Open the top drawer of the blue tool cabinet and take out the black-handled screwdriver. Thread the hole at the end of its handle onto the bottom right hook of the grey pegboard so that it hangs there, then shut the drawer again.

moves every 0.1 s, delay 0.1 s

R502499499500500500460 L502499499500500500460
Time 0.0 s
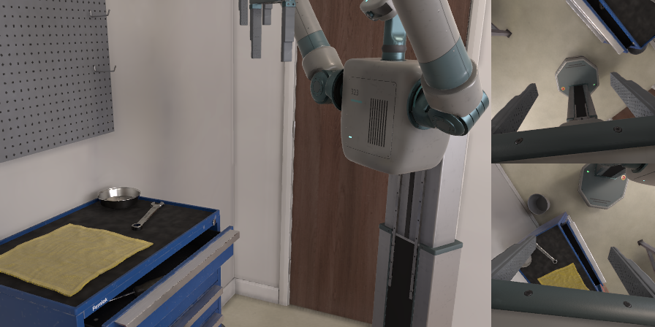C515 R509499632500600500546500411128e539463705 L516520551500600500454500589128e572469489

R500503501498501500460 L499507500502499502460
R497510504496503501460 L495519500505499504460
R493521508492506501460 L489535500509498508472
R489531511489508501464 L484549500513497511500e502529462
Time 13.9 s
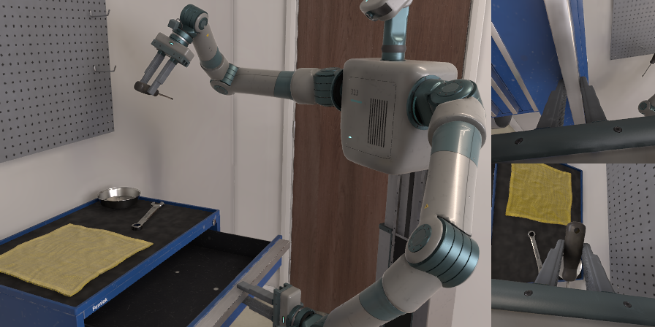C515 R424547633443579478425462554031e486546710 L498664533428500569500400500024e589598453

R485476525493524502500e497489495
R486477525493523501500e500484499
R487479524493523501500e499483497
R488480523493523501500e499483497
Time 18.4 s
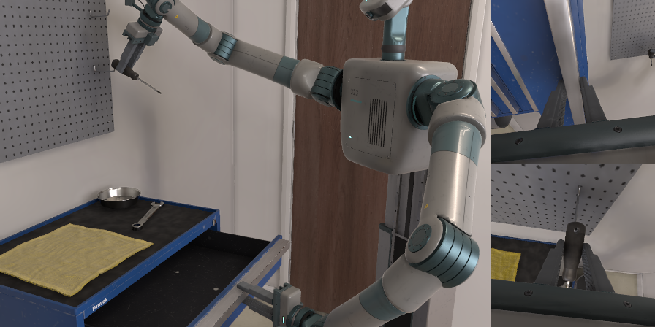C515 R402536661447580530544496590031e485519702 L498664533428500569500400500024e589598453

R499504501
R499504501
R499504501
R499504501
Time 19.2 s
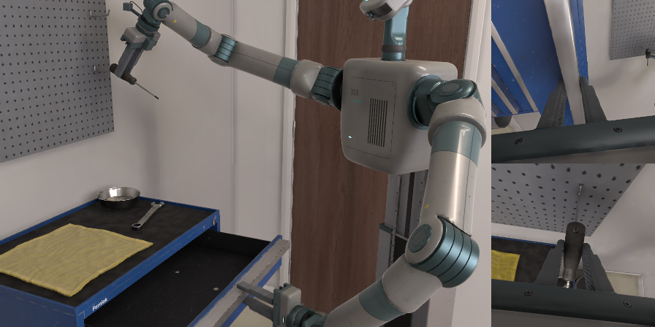C515 R400539662447579530544496590031e485521703 L498664533428500569500400500024e589598453

R502498500 L501499500500500500500
hold
R502497499
hold
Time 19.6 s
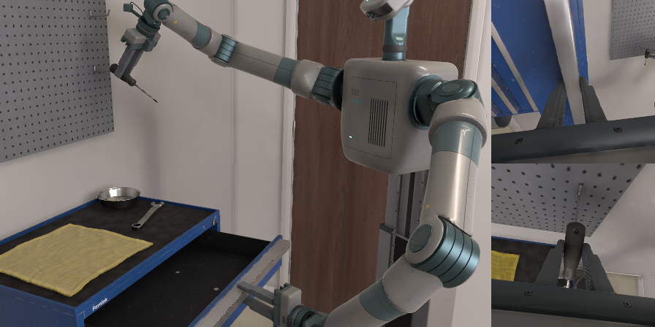C515 R400539662447579530544496590031e484521703 L498664533428500569500400500024e589598453

hold
hold
R502499500502500504500
R501501500503500508500
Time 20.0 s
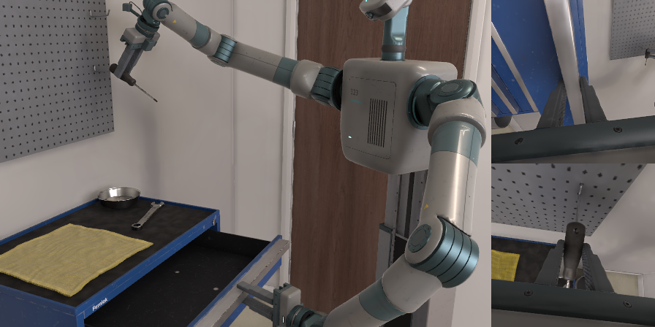C515 R400539662447580530544496590031e484520702 L498664533428500569500400500024e589598453

R500503501505500510500
R500502501505500510500
R501502500504500508500
R501501500502500506500
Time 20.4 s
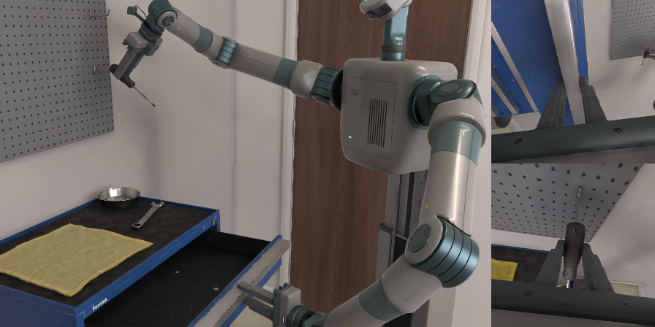C515 R399540662440572533545496589031e485523705 L498664533428500569500400500024e589598453

hold
R502500499
hold
hold
R502498500500500500500
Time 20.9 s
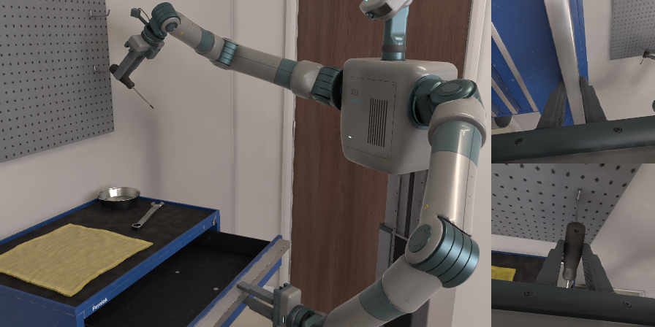C515 R399541663436569535545496589031e486524706 L498664533428500569500400500024e589598453

hold
hold
hold
R502499499500500500529
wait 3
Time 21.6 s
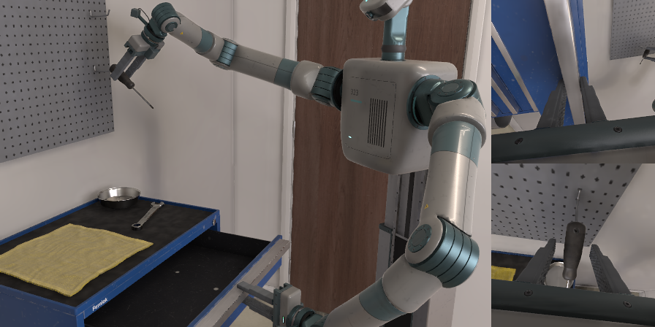C515 R399541662436569535545496589060e486524706 L498664533428500569500400500024e589598453

R504496499
R510491495
R518482491
R527473486
R533466483e499481490 L498499501
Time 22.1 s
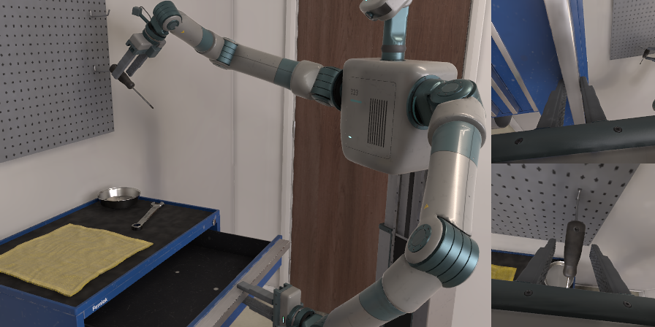C515 R401539661436569535545496589060e486523705 L498664533428500569500400500024e589598453

R536463481e502472490 L491499505
R534465482e505467490 L480499510
R527471486e507468492 L469499515
R519480491e507475495 L460499519
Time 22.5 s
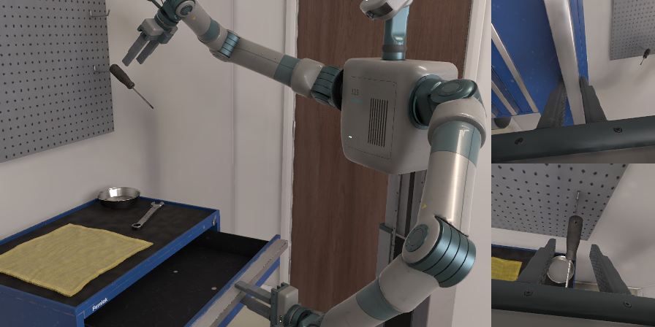C515 R412527655436568535545497589060e487515703 L495664534428500570500400500024e587599455

R510489496 L453499522
R505495499500500500500 L449499524
L448499525
L449499525
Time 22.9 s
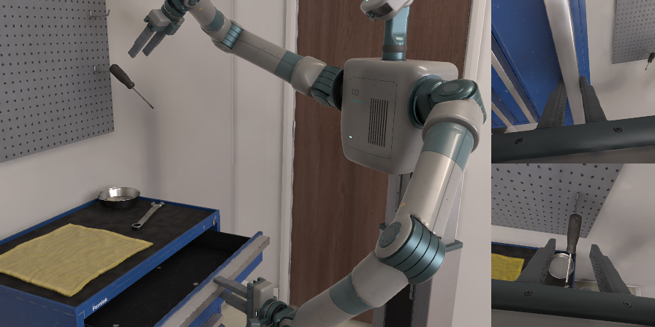C515 R417522653436569535545496589060e489508702 L480664542428499570501400500024e576601463

L450500524
L452500523
L456500522
L463499519
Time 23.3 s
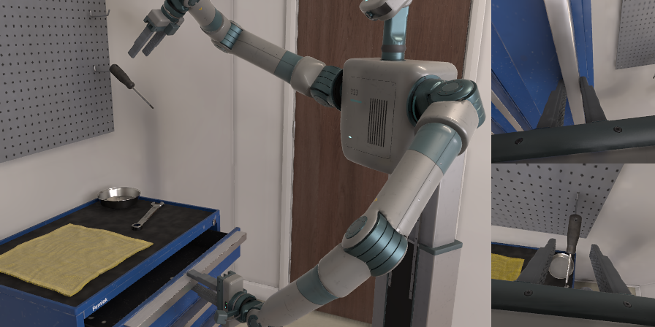C515 R417522653436569535545496589060e489508702 L462664550428499570501400500024e563603475

L471500515
L478500511
L483500509
L486500508
